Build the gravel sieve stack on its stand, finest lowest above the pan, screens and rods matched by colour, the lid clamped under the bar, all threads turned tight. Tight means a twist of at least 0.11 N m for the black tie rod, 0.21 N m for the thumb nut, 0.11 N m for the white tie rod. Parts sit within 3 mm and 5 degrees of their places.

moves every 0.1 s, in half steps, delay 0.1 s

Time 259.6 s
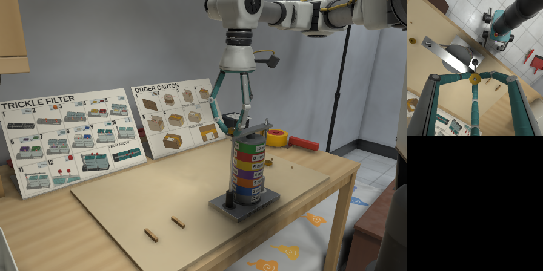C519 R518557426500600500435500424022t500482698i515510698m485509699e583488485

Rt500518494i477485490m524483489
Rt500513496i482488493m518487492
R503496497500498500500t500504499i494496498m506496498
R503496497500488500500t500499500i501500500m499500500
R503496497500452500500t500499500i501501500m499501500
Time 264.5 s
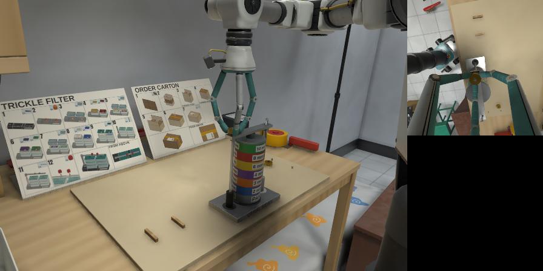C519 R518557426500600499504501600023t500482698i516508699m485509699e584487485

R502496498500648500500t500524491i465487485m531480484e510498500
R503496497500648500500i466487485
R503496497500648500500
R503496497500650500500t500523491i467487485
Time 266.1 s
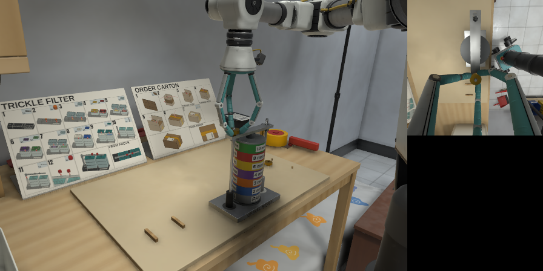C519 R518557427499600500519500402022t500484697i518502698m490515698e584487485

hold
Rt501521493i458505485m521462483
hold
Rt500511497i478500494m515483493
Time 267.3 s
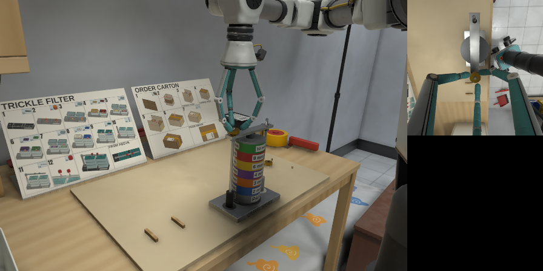C519 R518553427499600500520500402032t500478697i522506698m484516698e584486486

R517498576502458500500i500504501m496498501
R518512584502454500500
R517518586502452500500m499499500
R515520587500450500500i500501500
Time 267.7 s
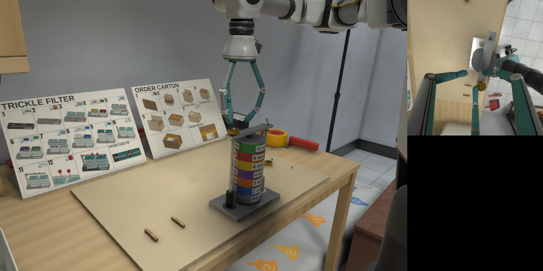C519 R520552438500600500539500408043t500472699i525513699m476515699e594485486

R517520586500450500500
R517520586500450500500
R519522586502450500500
R522524583502450502500
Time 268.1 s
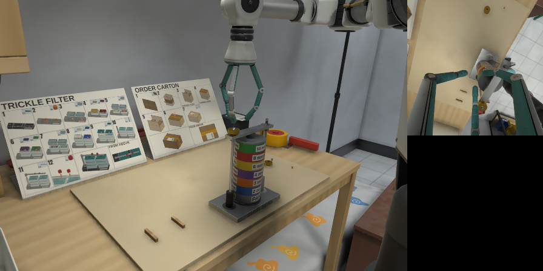C519 R523555452500600499563499422044t500472699i524514699m476514699e605483485

R523528579502450502500
R528530574500452502500
R531534569500452500500
R534538564500452500500
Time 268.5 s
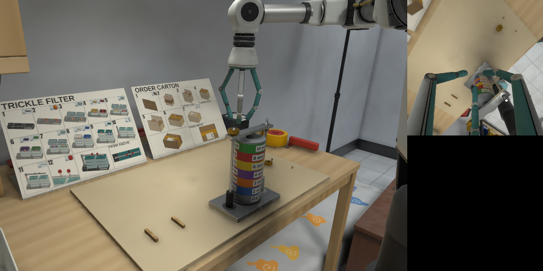C519 R526560466500600500581500442044t500472699i524514699m476514699e613482484

R538544559502450500500
R543548556502450500500
R546552551500450502500
R550556549500450502500
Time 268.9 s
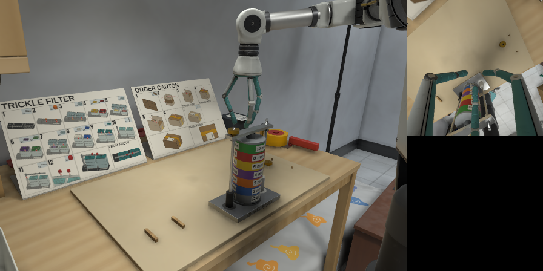C519 R532567476500600500594500466044t500472699i524514699m476514699e619480482

R551558546500452502500e538494488
R553560544502452500500e537498490
R553558544502452500500
R553558544500450500500
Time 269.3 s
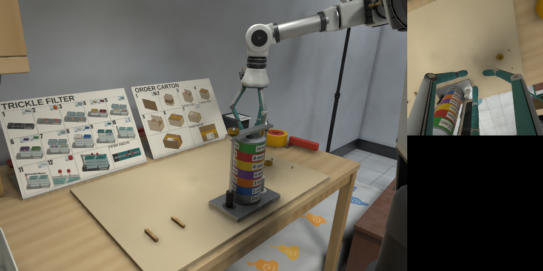C519 R540577484500600499600500492044t500472699i524514699m476514699e625479480

R553560546500450500500
R555560543500450500500
R553560544500450502500
R553560544500452502500
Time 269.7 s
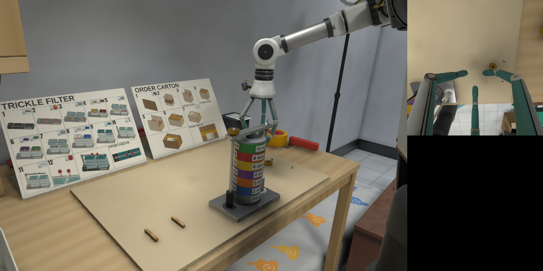C519 R548587492500600499598500520044t500472699i524514699m476514699e629478479

R553560546502452502500
R550556542502454500500
R545548535502458500500
R534536525500468500500
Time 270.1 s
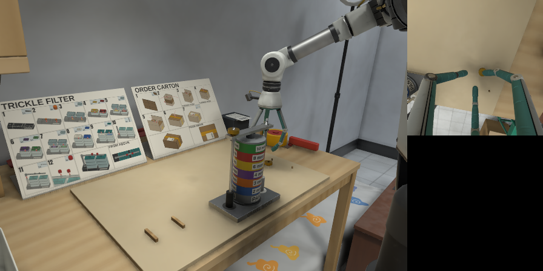C519 R556597499500600500589500545044t500472699i524514699m476514699e630478478

R519520514
hold
R504500499
hold
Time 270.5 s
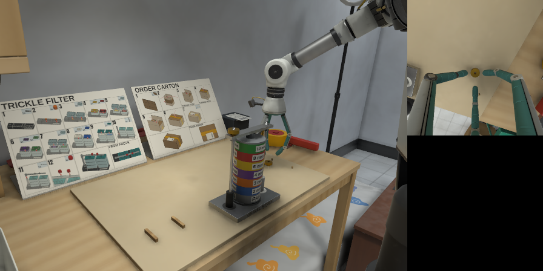C519 R561602503500600499582500557044t500472699i524514699m476514699e630478478

hold
R501508496
R499522496
R499540496
R500550498t500502500i498499500m502499500
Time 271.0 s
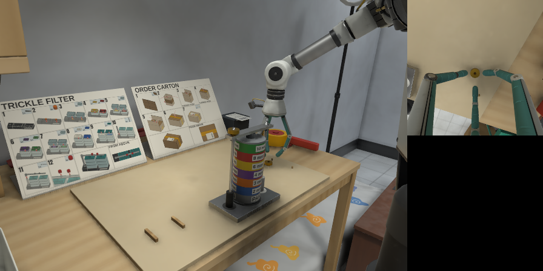C519 R561604503500600499582500557044t500472699i524514699m476514699e629478478

R502548498t500508500i493496500m506496500
R502540498t500501500i498499500m502499500
R501524496t500506499i491495498m508495498
Rt500503500i498498500m502499500
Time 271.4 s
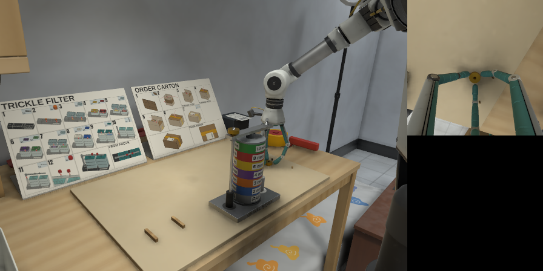C519 R561612503500600499582500557035t500476699i520512699m480512699e625480480

Ri497498501m503498501
Rt500499501i500500501m499500501
Rt500506498i491495497m509495497
Rt500512496i484491494m516491494
Rt500515495i481489493m519490493
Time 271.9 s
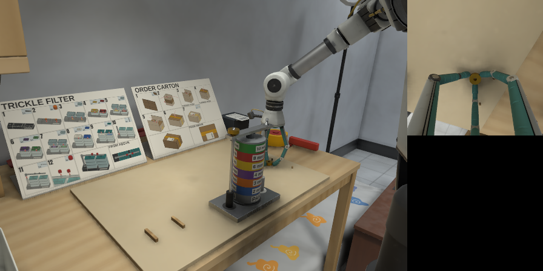C519 R561613503500600499582500557026t500480699i516509699m483510699e625481480

Rt500513496i482490493
R499496496m518490493
Rm518489493
Rt500509498i485493495m515490495
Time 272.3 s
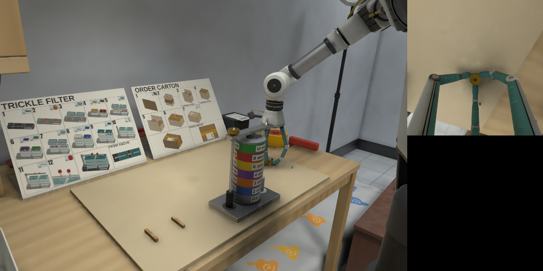C519 R561613503500600499582500557023t500482698i515508699m484510698e625481480

Rt500507498i488495496m512492496
hold
hold
hold
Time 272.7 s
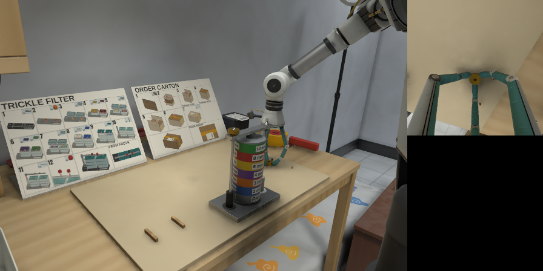C519 R560613503500600499582500557024t500481698i515508699m484509699e624481480

R502492498
R502476498
R501452496t500509498i487495496
R497420484500494500500i486495495m514492495
R493394467500488500500i486494495e551474479
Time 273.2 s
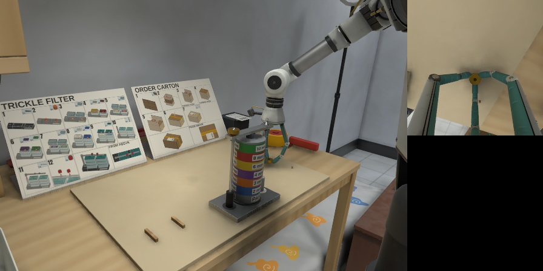C519 R561609503500600499582500557024t500481698i515509699m484509699e626480480

R488380445500478500500t500509497i486493495m515492495e552476476
R484380428500470500500t500511497i484492495m517491494
R480382416500466500500t500512496i482491493m519490493
R479386413500464498500
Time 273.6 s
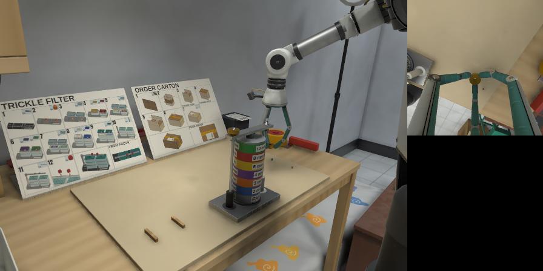C519 R558591495500600500574501567023t500482698i515509699m484509699e634476476

R479386413500462498500
R479386413500462498500m518489493
R478386411500462500500
R478386411500462500500e511500494
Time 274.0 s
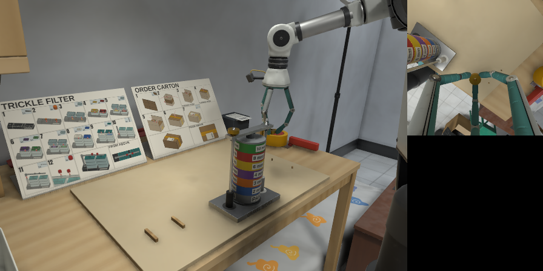C519 R555573481500600500559500581023t500482698i515508699m484509699e639473473

R478388409500464500500e506508499
R478394407498464498500
R473412397498470498500
R472434389500476498500
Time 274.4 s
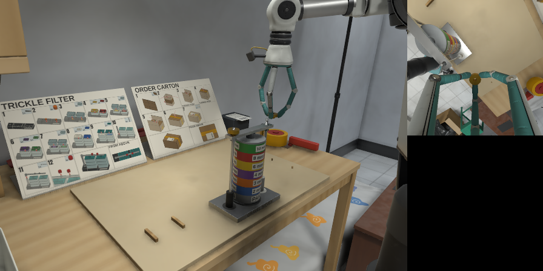C519 R551555467500600500541500591023t500482698i515508699m484509699e639473473

R473462397i482493494m519489493
R480484418
R489496449498498500500
hold
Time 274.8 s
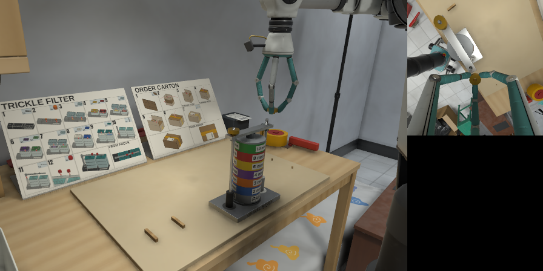C519 R547549452500600501534499594023t500482698i515509699m484509699e632475477

R499498488
hold
hold
hold
R490500494
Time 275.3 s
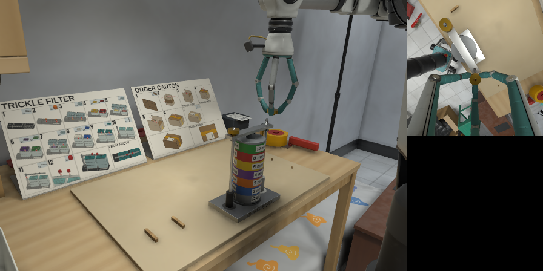C519 R546550450500600500534500594023t500482698i515509699m484509699e630476478

R482504492
R478510493
R482512494
R490510494
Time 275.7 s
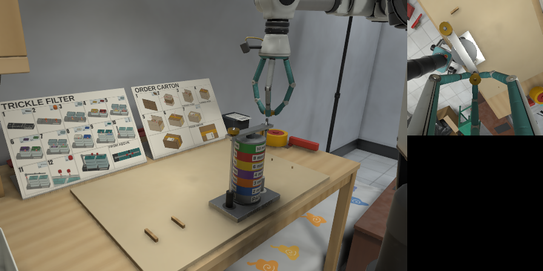C519 R544551449500600499534501594023t500482698i515509699m484509699e627476479

R497506495
R499506496
R499506496
R502504498
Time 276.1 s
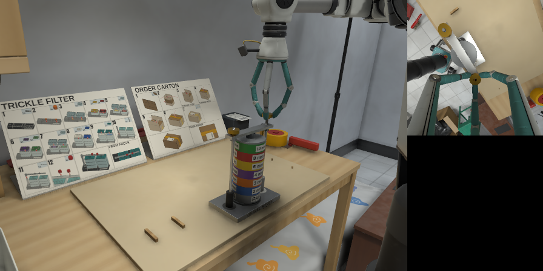C519 R543553449500600499534500594023t500482698i515509699m484509699e625477480

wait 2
R501498496
hold
Rt500510497i482493493m520489492
hold
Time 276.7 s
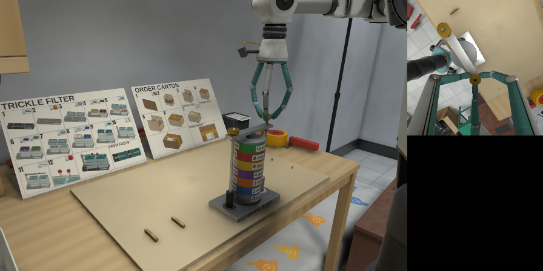C519 R543553449500600499534501594023t500482698i515509699m484509699e625477480

hold
R502502498
R502508498
R502512498
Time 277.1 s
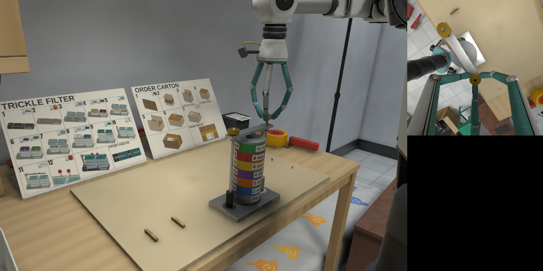C519 R543554449500600499534501594023t500482698i514509699m484509699e625477480

R502514498500506500500
R502508498500542500500
R499504496500586500500
R500500498502620500500
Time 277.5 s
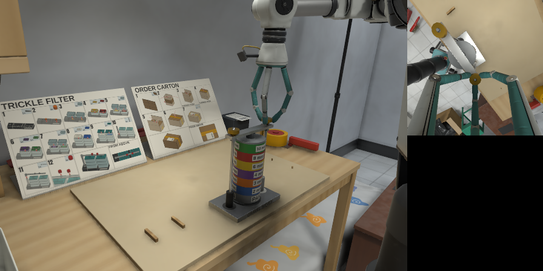C519 R543556449500600499544501590023t500482698i515509699m484510699e625477480

R500498498502634500500
R502498498500638500500e511502495
R502496498500640500500
R502496498500642500500
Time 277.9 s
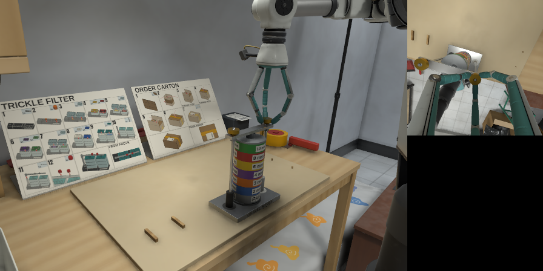C519 R543556449500600500592500539023t500482698i515509699m484510699e625477480

R502496498500642500500
R502496498500642500500
R502496498502640500500
R502496498502640500500
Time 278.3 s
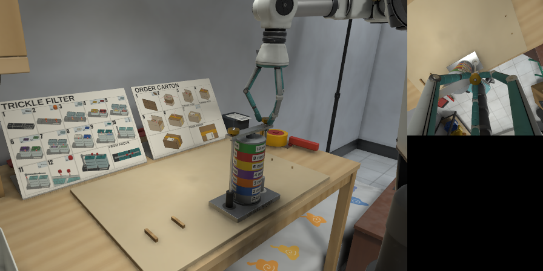C519 R543556449500600499593500462023t500482698i515509699m484510699e626477480

R502496498502640500500
R501496496500642500500e514500497
R501496496500642500500
R501496496500642500500i481493493m520488491
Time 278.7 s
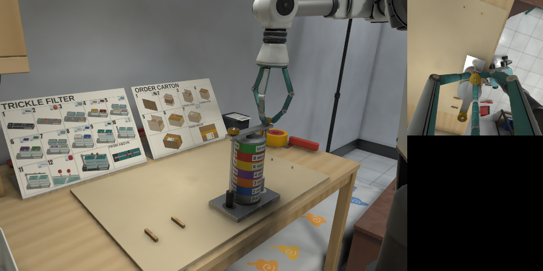C519 R543556449500600500540500408023t500482698i515509699m484510699e626477480

R501496496500642500500
R501496496500640500500
R501496496500640500500
R501496496500640500500
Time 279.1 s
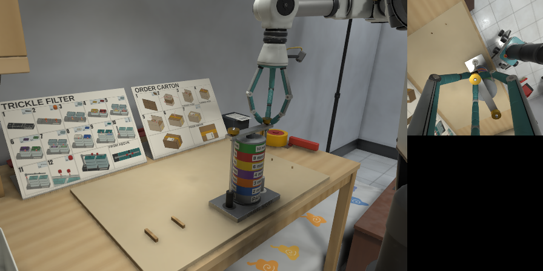C519 R543556449500600500464500407023t500482698i515508699m485510698e626477480

R501496496500634500500
R501496496502598500500i480495493m519488492e506504499
R501496496500556500500
hold
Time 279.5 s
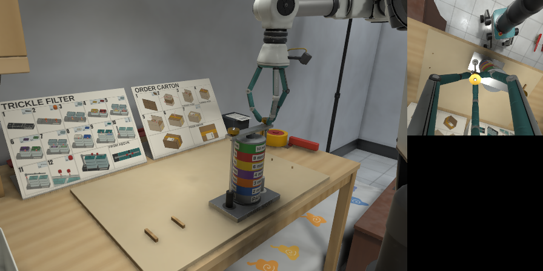C519 R543556449500600500414500449023t500482698i515509699m485510698e626477480

R502496498500508500500
hold
hold
hold
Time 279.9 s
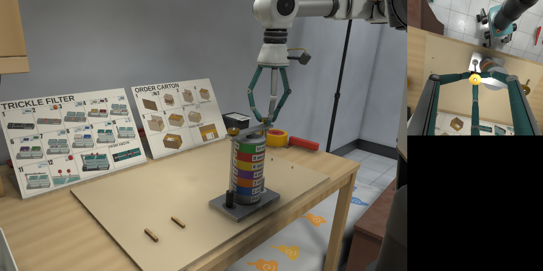C519 R543556449500600500411500455023t500482698i515509699m484510698e626477480

R501496496500498500500t500505499i490497497m510494497
R501496496500488500500t500499500i499500500m500500501
R501496496500452500500i501501500m499500500
R502496498500412500500t500499500i501501500m499501500
R502498498500380500500t500499500i502501500m499501499
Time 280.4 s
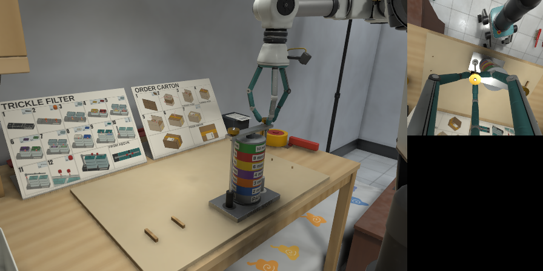C519 R543556449500600500414500448027t500480699i516510699m483510699e626477480

R501498496500366500500t500498500
R501498496500362500500t500499500
R501498496500360500500i502501500m499501500
R500498498500360500500t500499500i502501500
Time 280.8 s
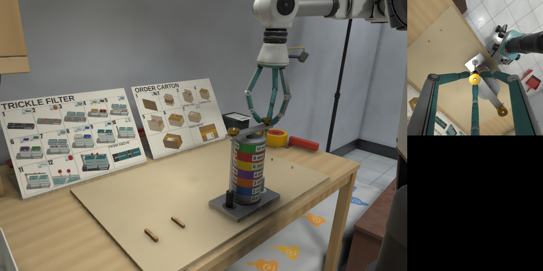C519 R543556449500600500466500406030t500479699i518511699m482511699e626477480

R500498498500358500500t500498500m498501500e508502498
R500496498500358502500t500498501m498501501
R501496496500358502500t500498501i501500500
R501498496500360502500
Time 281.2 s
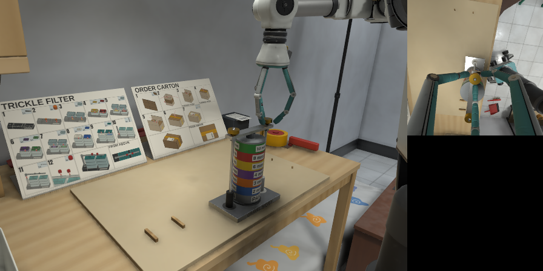C519 R543556449500600500542500409034t500477699i520512699m480512699e626477480

R501498496500360500500
R502498498500360500500
R502498498500360500500
R502498498500360500500
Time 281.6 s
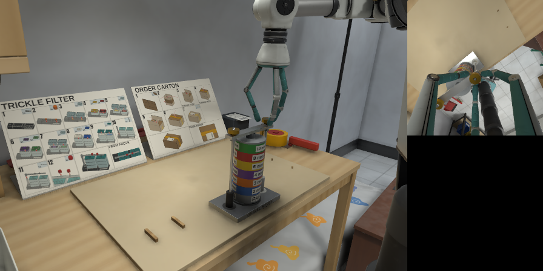C519 R543556449500600499594500465035t500476699i521512699m479513700e626477480

R501496496500358500500e506502499
R499496496500358500500
R499498496500358502500
R500498498500360502500
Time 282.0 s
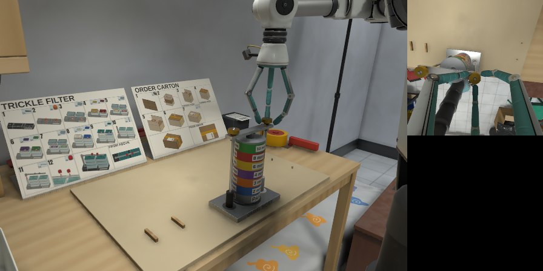C519 R543556449501600499591500541035t500476699i521512699m479513700e626477480

R502498498500360502500
R502496498500360500500
R501498496500358500500
R501498496500358500500e503502497
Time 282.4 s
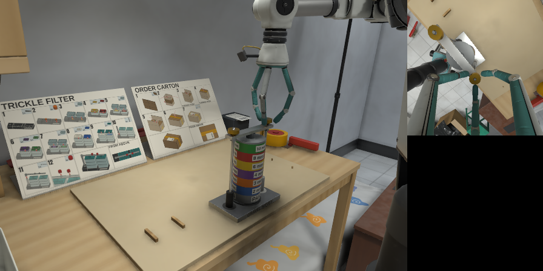C519 R543556449500600500536500593035t500476699i521512699m479513700e626477480

R501498496500358500500
R501496496500360500500
R501498496500360500500
R501498496500360500500
